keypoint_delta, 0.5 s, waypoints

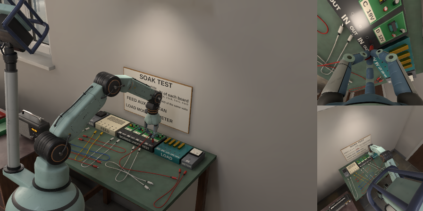R -4 1029 1663, 0 100 1, 100 0 -10, 1, tips 0 -8 146, 9 5 147, -8 4 147. Base. Camera 1131, 1 45 89, 100 -3 0

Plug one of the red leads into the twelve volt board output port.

R501507498505499500496499501t500502499i496498498m503499499 B500500500
